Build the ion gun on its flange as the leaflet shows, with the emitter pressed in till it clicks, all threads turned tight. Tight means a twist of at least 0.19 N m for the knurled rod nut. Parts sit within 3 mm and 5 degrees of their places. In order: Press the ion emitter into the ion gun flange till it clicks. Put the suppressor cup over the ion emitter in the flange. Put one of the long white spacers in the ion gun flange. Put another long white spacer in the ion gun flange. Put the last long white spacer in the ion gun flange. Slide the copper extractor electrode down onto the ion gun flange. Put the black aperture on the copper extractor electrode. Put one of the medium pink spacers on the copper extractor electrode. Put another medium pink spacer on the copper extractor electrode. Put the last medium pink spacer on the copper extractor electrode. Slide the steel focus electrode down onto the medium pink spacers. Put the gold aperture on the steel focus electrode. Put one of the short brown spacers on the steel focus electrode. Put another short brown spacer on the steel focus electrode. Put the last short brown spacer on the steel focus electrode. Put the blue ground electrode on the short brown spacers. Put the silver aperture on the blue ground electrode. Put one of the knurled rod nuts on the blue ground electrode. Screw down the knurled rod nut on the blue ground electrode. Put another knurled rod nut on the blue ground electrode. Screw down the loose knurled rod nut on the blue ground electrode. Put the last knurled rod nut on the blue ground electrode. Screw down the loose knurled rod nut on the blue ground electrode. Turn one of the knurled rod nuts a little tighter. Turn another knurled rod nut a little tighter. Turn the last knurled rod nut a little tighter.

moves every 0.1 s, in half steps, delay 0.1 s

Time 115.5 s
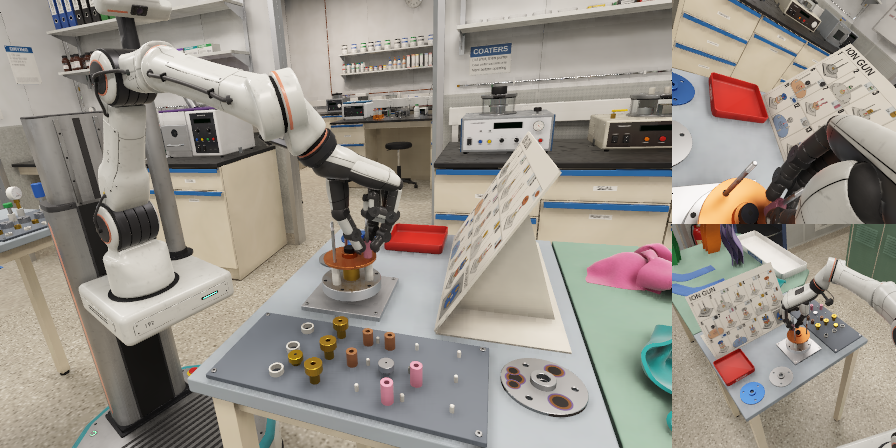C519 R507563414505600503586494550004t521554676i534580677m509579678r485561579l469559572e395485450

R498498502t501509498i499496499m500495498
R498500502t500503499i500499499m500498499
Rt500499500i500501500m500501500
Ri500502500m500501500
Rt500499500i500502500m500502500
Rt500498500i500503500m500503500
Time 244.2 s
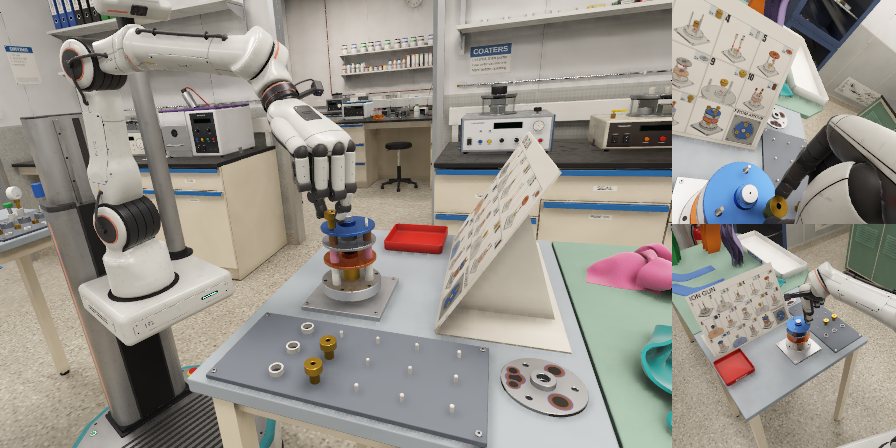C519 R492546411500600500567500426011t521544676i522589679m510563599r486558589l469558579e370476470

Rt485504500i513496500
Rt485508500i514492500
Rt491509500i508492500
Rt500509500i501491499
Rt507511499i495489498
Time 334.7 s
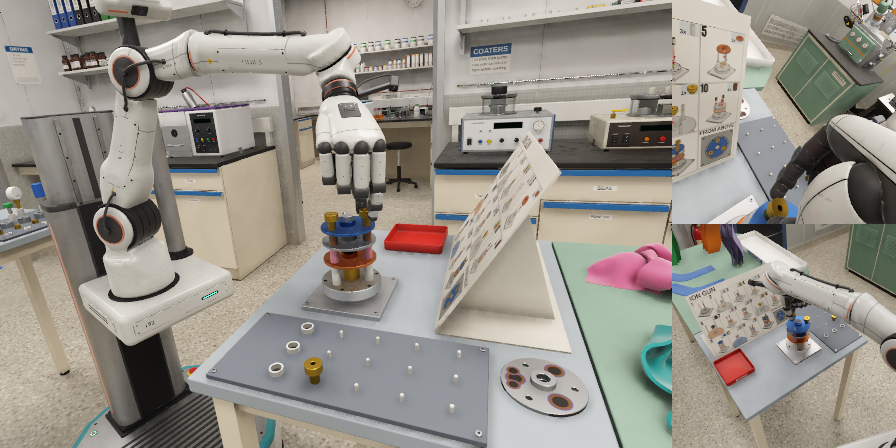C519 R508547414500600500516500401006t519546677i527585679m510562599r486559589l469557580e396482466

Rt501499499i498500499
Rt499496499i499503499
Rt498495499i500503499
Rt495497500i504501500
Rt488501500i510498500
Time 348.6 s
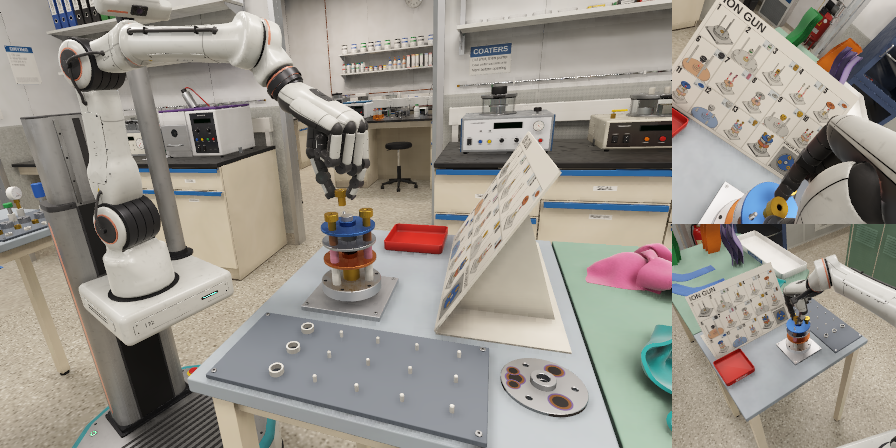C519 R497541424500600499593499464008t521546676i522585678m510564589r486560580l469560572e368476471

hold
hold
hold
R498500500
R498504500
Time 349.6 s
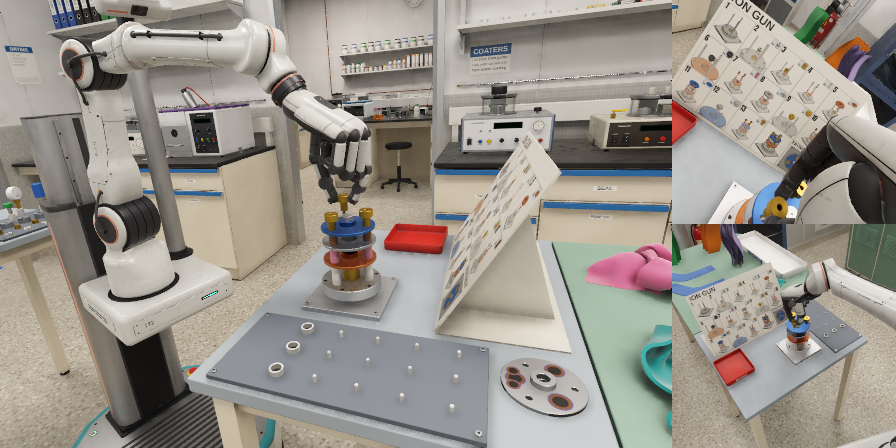C519 R498544426499600501594501465008t521546676i522585678m510564589r486560580l469560572e370476470

R496506500
R496506500498500498500
R496506500
R496506500
hold
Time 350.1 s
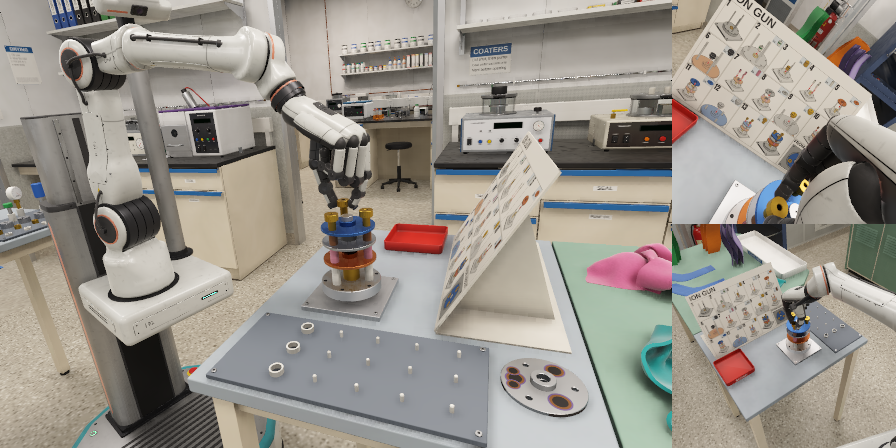C519 R498546426500600501593500465008t521546676i522585678m510564589r486560580l469560572e369476471

hold
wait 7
R496496500498500500500
hold
hold
Ri501491498m500500501r500500501l500500501
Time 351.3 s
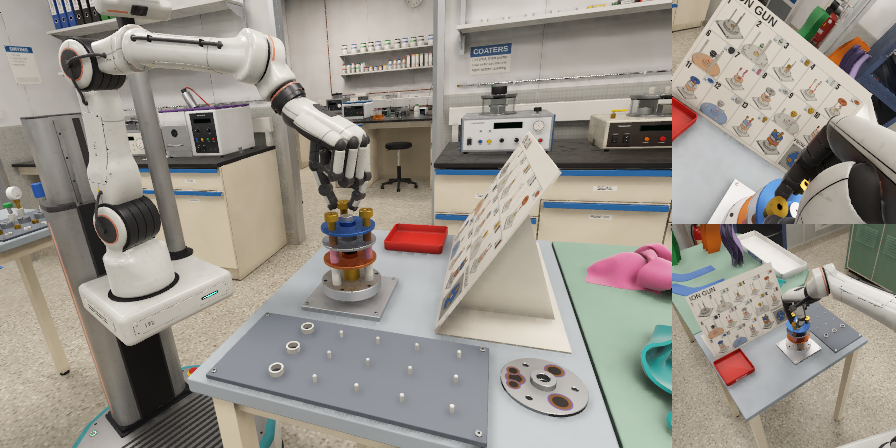C519 R497546426500600500594500465007t521546676i522586678m510564589r486560580l469560572e369476471

Rt500499500i500501500m500500503r500499502l500499502
Rt500495500i501505500m500499504r500499503l501499503
Rt495496500i505503500m500500504r500499503
R498498500t488500500i511499500m500500503r500500503l501500502
Rt484506500i514494500m500500503r500500503l500500502
Rt486508500i512492500
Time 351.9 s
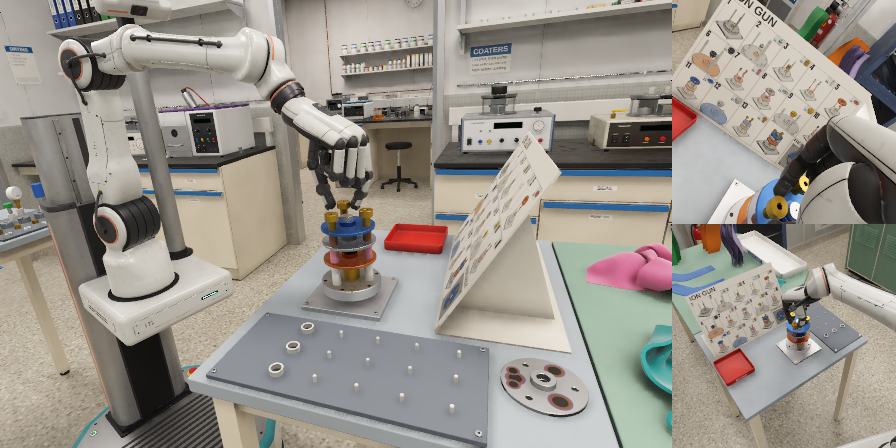C519 R497546426500600500593500465013t516543676i528590679m510563594r486559584l469559575e369476471

Rt495509500i505492499m500500502r500500502l501499502
Rt503510499i498491498
Rt509511499i494489497m500500501
Rt510506500i495492498m500500501r500499501
Ri496493498l500500501
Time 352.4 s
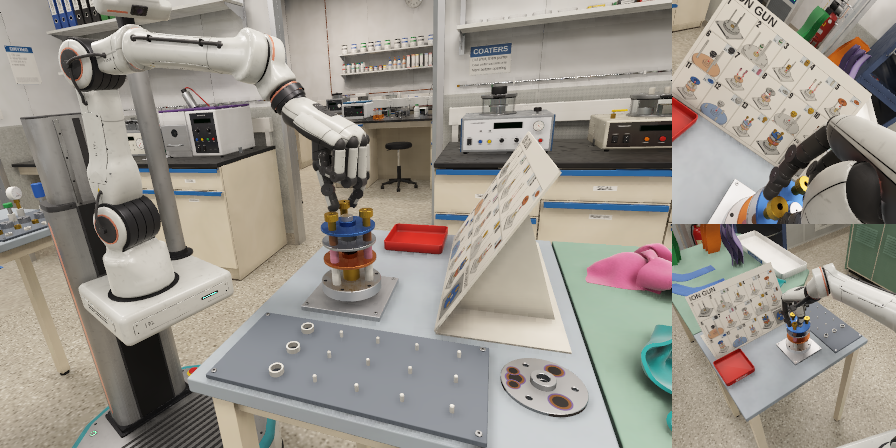C519 R497546426500600500593500465000t506554676i537579678m510563596r486559587l470558578e369476471

Rt510505499i496493497m500500501
Rt511505498i495493497r500500501
Rt512506498i494493497
Rt512507497i493493496
Rt512508497i493492496
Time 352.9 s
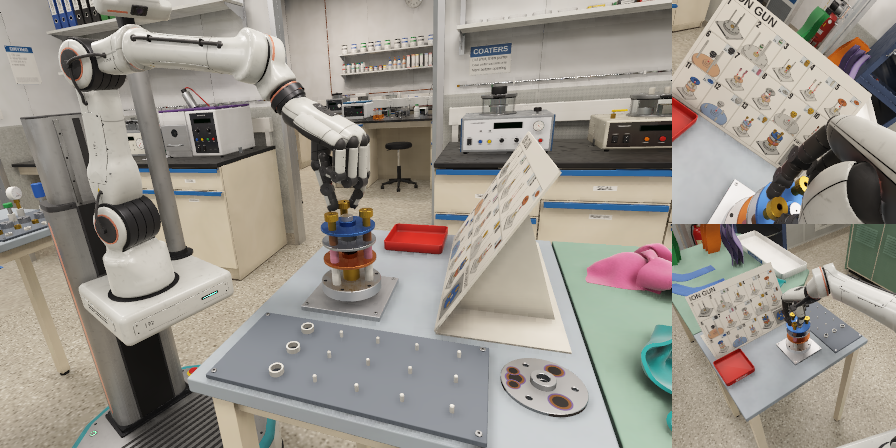C519 R497546426500600500594500465002t510550677i532583679m510563598r486558588l469558579e369476471

Rt512509497i494490496m500500501
Rt511511497i496489497
Rt505500500i497500500
Rt502497500i499502500
Rt500496499i500503499
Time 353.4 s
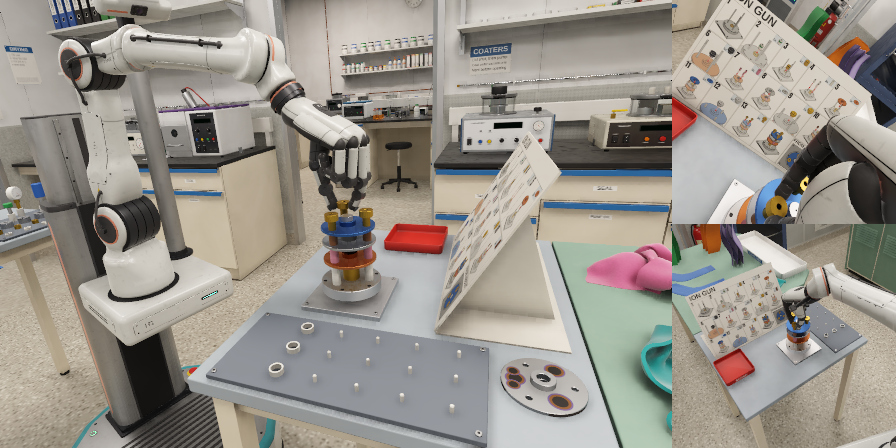C519 R497546425500600500594500465008t521546677i522587679m510563598r486558588l469558579e369476471

Rt498497499i503502499
Rt492500500i509500500
Rt486504500i514496500
Rt485508500i514492500
Rt491509500i508492500
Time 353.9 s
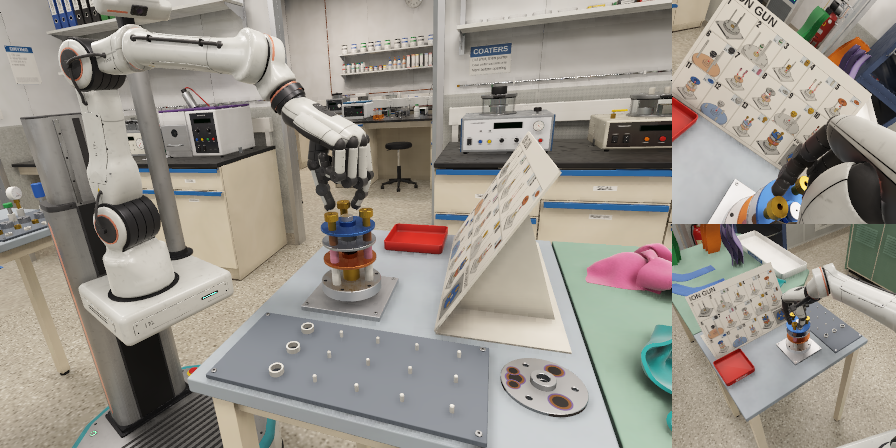C519 R497546426500600500594500465011t512544676i531589678m510563599r486558588l469558579e369476471

Rt500510500i501491499
Rt507511499i495490498
Rt509510499i494489497
Rt510506500i495493498
Rt510505499
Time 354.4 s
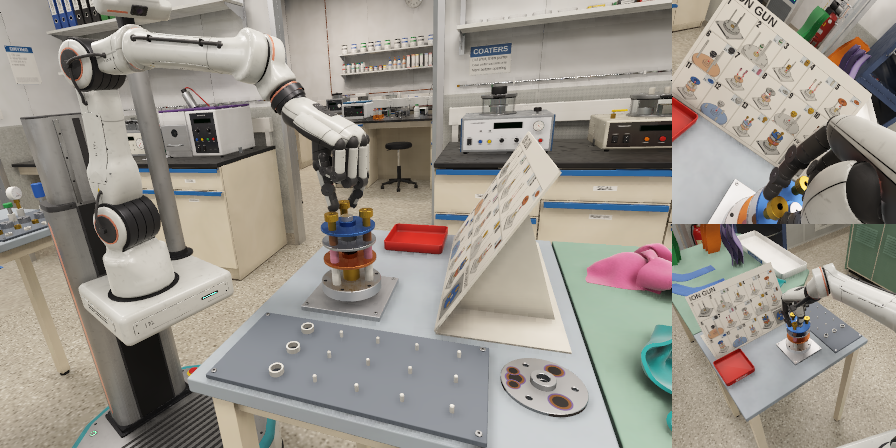C519 R497546426500600500593500465000t506554676i537579678m510563599r486558588l469558579e369476471

Rt510506499i495493497
Rt511506498i494493497
Rt511507497i493493496
Rt511508497i493492496
Rt511509497i494491496
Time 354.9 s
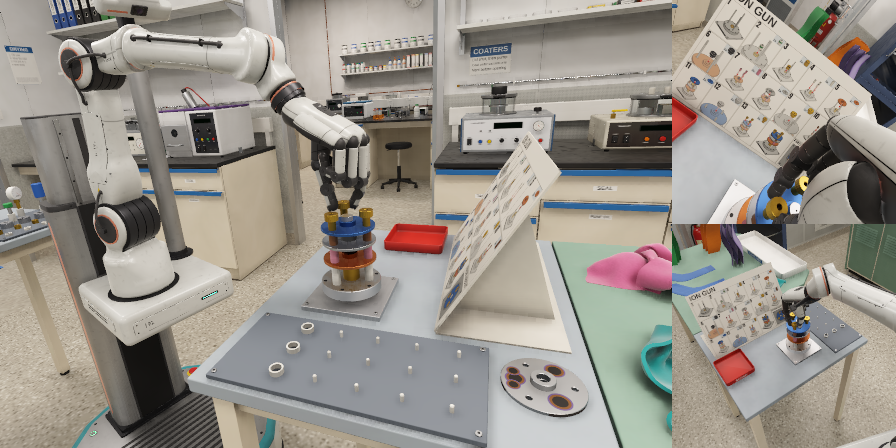C519 R497546426500600500594500465003t512549677i531584679m510563599r486558588l469558579e369476471

Rt510510497i495490497
hold
Rt503498500i499501500
Rt501495499i500504499
Rt499495499i501504499
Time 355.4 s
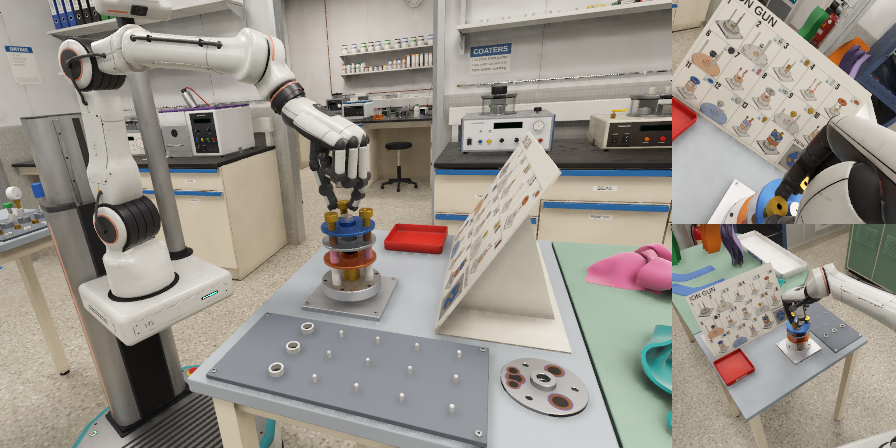C519 R497546426500600500594500465008t521546677i522587679m510563599r486558588l469558579e369476471

Rt494498500i506502500
Rt488503500i512498500
Rt484507500i514493500
Rt488509500i511491500
Rt496509500i503492500
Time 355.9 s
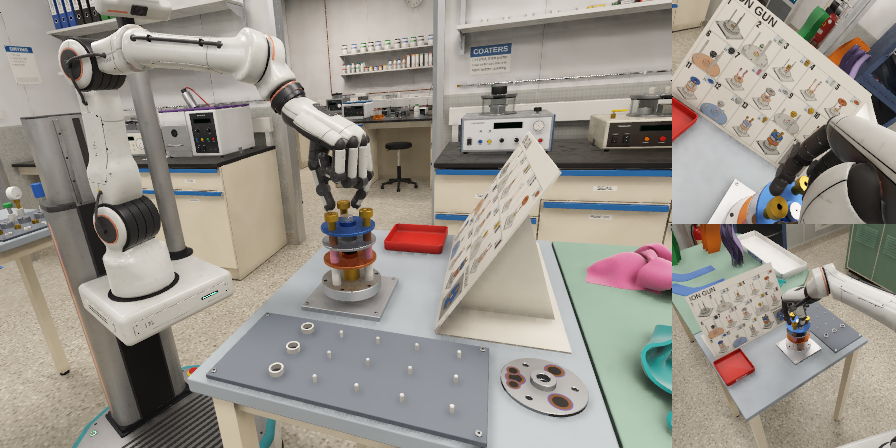C519 R497546426500600500594500465009t509545676i535587678m510563599r486558588l469558579e369476471

Rt505510499i497490498
Rt509511499i494489497
Rt510506500i495492498
hold
Rt510505499i495493497
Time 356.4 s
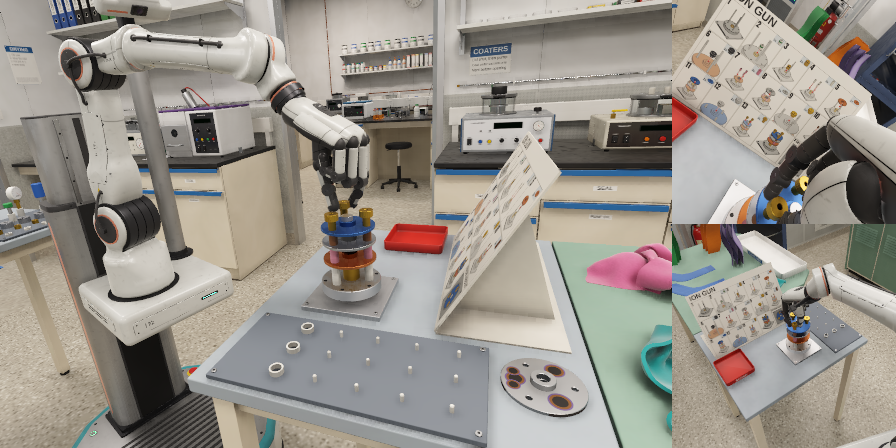C519 R497546426500600500593500464000t506554677i536580679m510563599r486558588l469558579e369476471

Rt511505498i495493496
Rt512506497i494493496
Rt513507497i494492496
Rt513508497i493491496
Rt512510497i494490496
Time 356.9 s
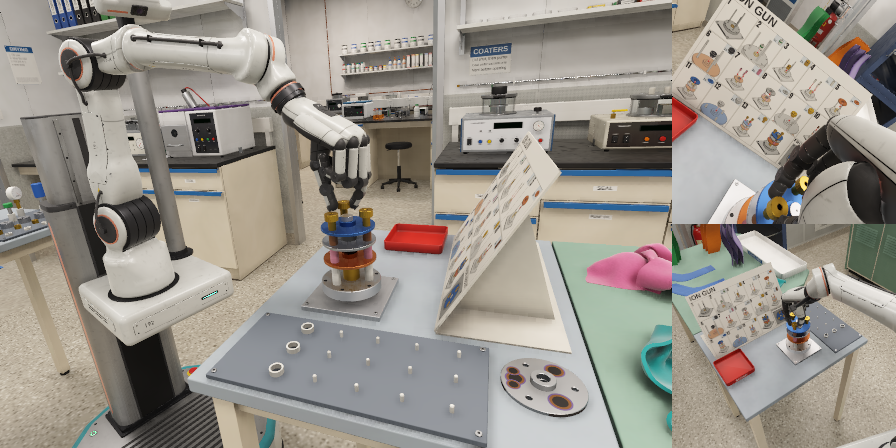C519 R497546426500600500594500465004t512549676i530585679m510563599r486558588l469558579e369476471

Rt510511497i496489497
Rt503499500i497500500
Rt501496500i500503500
Rt500495500i501504500
Rt496497500i504502500
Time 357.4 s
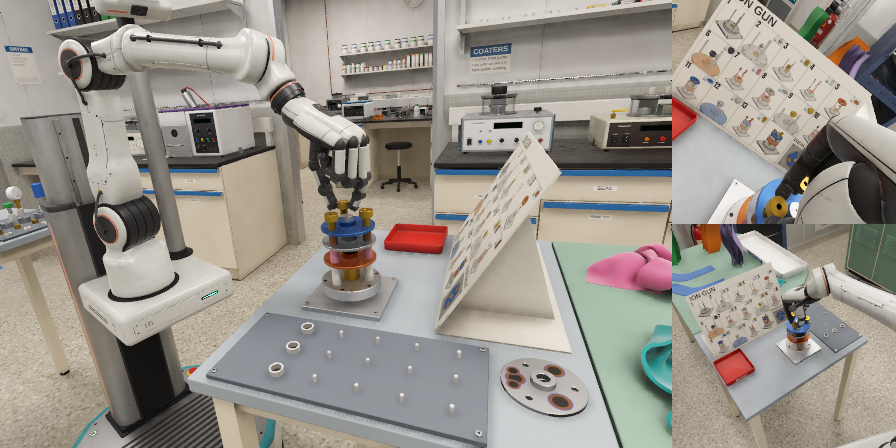C519 R497546426500600500594500465010t521545677i522588679m510563599r486558588l469558579e369476471

Rt489501500i509499500
Rt485506500i514495500
Rt486509500i513492500
Rt493509499i507492499
Rt502509499i499491498
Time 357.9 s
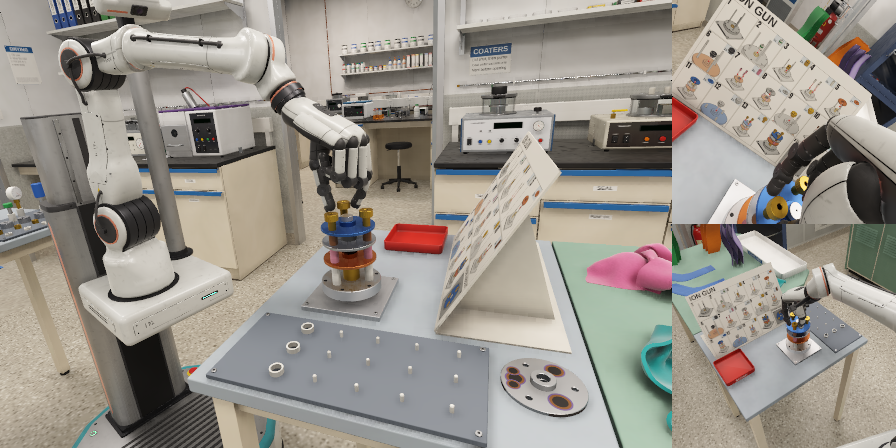C519 R497546426500600500594500465006t506547677i537586679m510563599r486558588l469558579e369476471

Rt508510499i495489497
Rt509510499i494490497
Rt509506500i495493498
Rt510505499
Rt510505498i495493497
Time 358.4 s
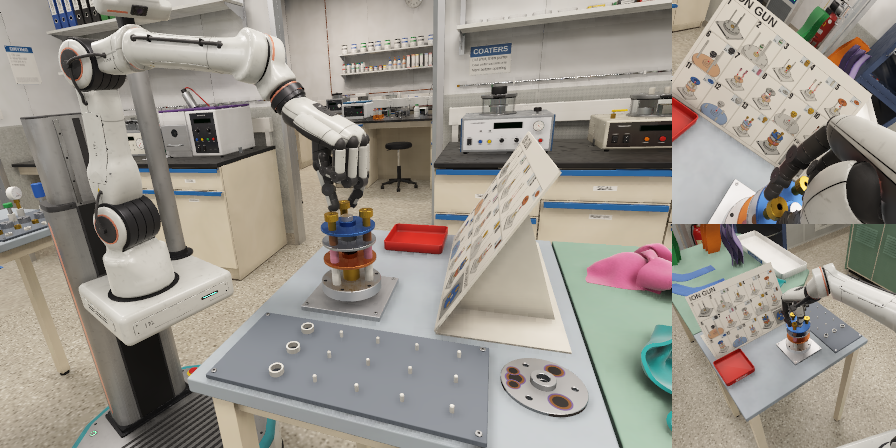C519 R497546426500600500594500465000t506554677i536580678m510563599r486558588l469558579e369476471

Rt511506498i494493497
Rt511507498i493493497
Rt512508497i494492496
Rt512509497i495491496
Rt511510497i496490497
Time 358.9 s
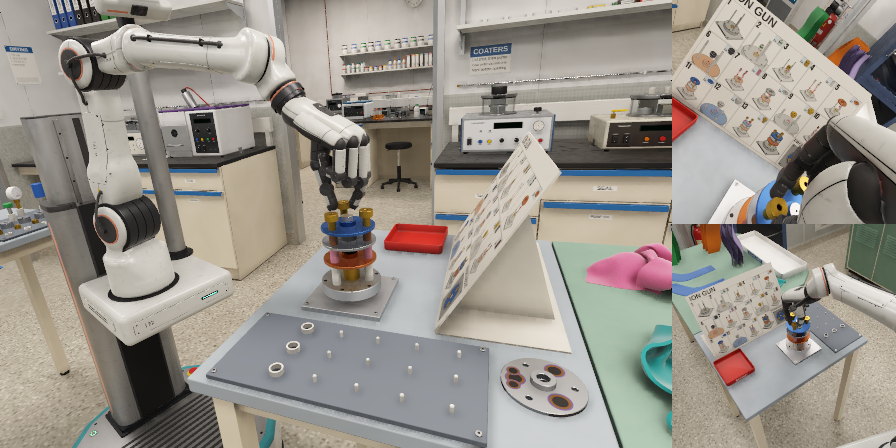C519 R497546426500600500594500465005t514548677i528585679m510563599r486558588l469558579e369476471

hold
Rt503498500i498502500
R498500500t501495499i499504499
Rt499496499i502504499
Rt492499500i507501500
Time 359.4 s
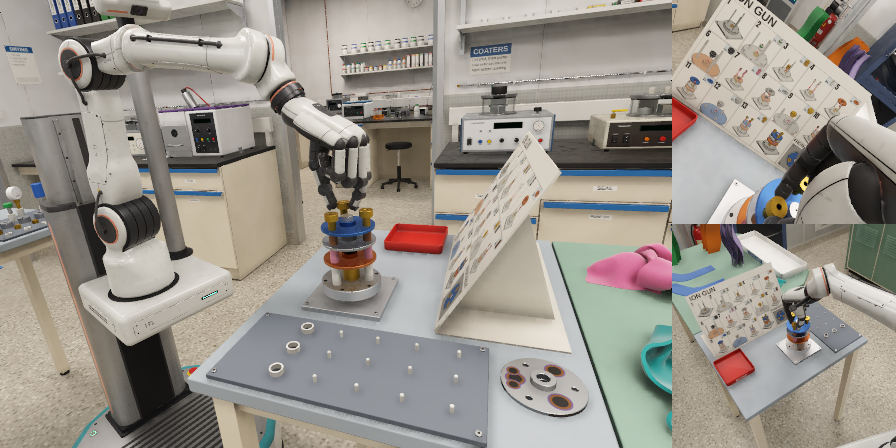C519 R497546426500600500593500465010t521544677i522588678m510563599r486558588l469558579e369476471

Rt486504500i513497500
Rt484508500i514493500
Rt490509500i510492500
Rt499509499i502491499
Rt506510499i496489498
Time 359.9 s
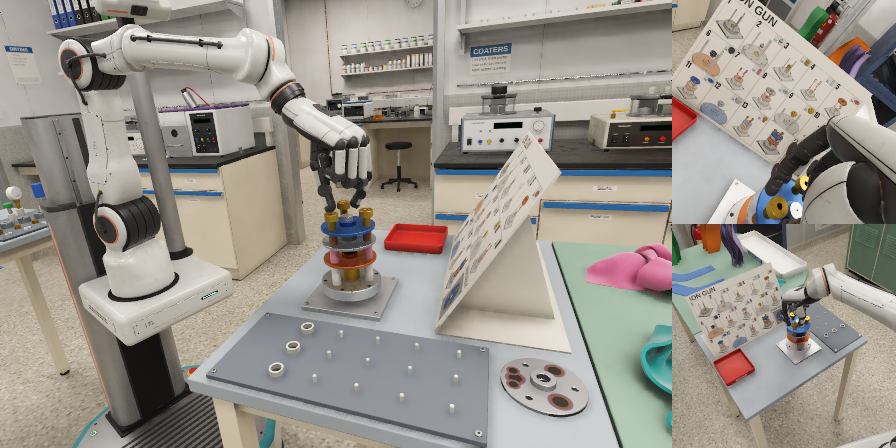C519 R497546426500600500594500465003t504549676i539584678m510563599r486558588l469558579e369476471

Rt509510499i494489497
Rt510506500i495492498
Ri495493497
Rt510506499i495493497
Rt511506498i494493496
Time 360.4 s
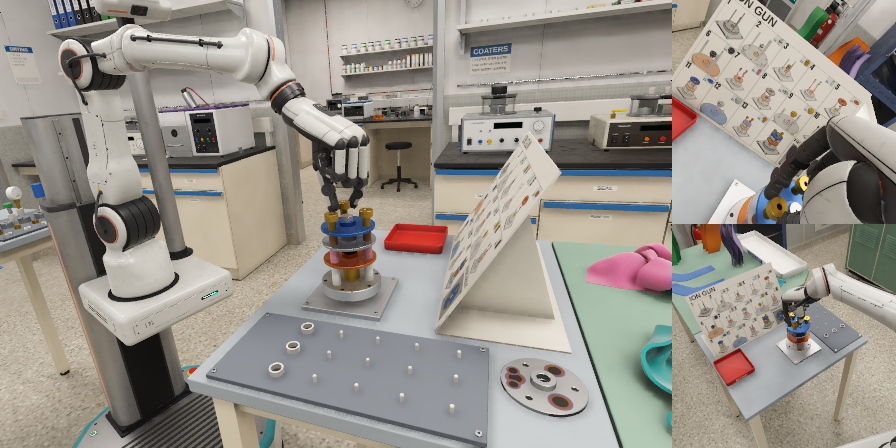C519 R497546426500600500593500465000t507553677i536581679m510563599r486558588l469558579e369476471

Rt513506498i494492497
Rt513507497i493492496
Rt513508497i493490496
Rt511510497i495489496
Rt508511497i497489497
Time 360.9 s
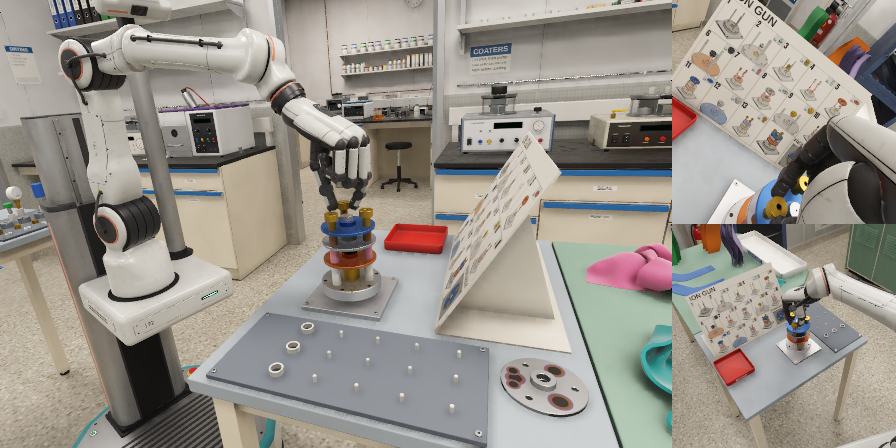C519 R497547425500600500594500465006t516547677i526586679m510563599r486558588l469558579e369476471

Rt502499500i498501500
Rt501496500i500503500
Rt500495500i501504500
Rt495497500i505502500
Rt488501500i510499500
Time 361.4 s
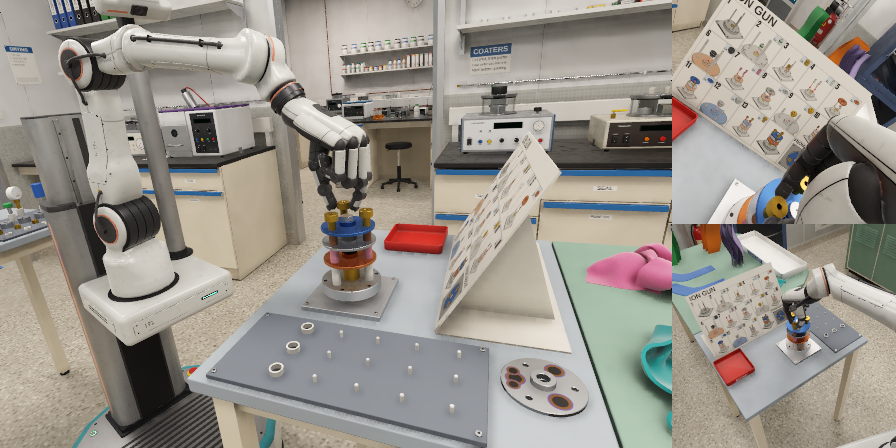C519 R497546426500600500593500465012t521544677i523589678m510563599r486558588l469558579e369476471

Rt484506500i514494500
Rt487509500i513492500
Rt495509499i506492499
Rt504510499i498490498
Rt509511498i494489497
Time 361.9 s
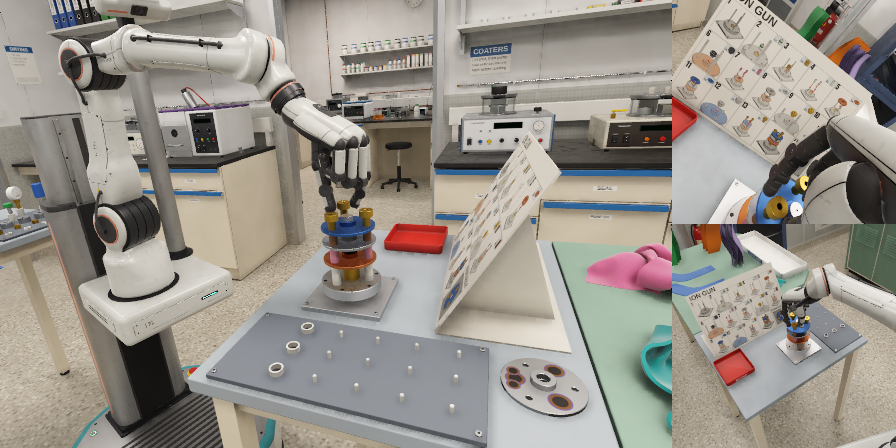C519 R497546426500600500594500465001t503551677i540582678m510563599r486558588l469558579e369476471

Rt510506500
Ri496493498
Rt509505499i495494497
Rt510505498i494494497
Rt511506498i493493497
